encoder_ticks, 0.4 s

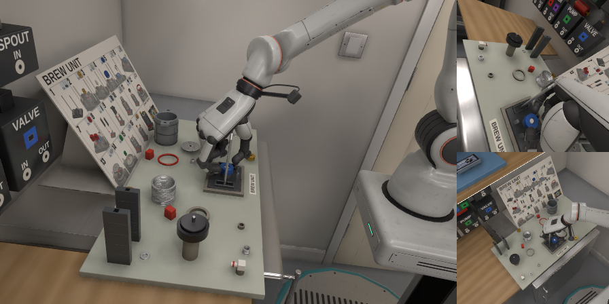R joints 4 10 120 25 41 -82, 553 48 900, -12 -10 -99, 75 64 -16, 20, tips 22 36 155, 27 92 157, 9 63 99, -14 58 89, -31 57 79. Torso joints 478. Base. Camera 496 716 1342, 7 -86 -51, -98 -15 12
2091,2157,3414,2331,2509,1120,20,22,36,155,27,92,157,9,63,99,-14,58,89,-31,57,79,478,0,0,2048

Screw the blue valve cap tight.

2090,2157,3414,2331,2508,1122,7,7,46,155,41,83,156,9,63,99,-14,58,88,-30,57,79,478,0,0,2048
